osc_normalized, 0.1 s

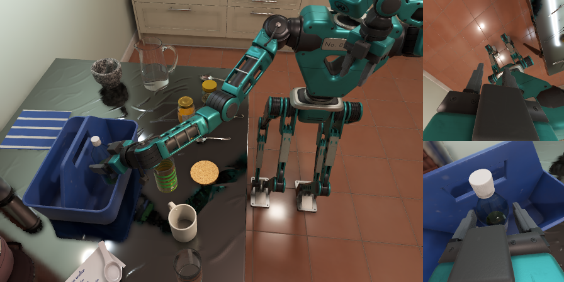R 449 -739 125, -27 -82 -50, -95 31 0, 83. L 283 -26 370, 0 -1 -100, -69 -73 0, 44. Camera 977 -349 874, -64 -6 -76, -10 100 0

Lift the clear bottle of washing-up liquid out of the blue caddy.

[0.000, -0.001, -0.006, 0.000, 0.000, 0.000, -0.59, 0.000, 0.000, 0.000, 0.000, 0.000, 0.000, 0.07]
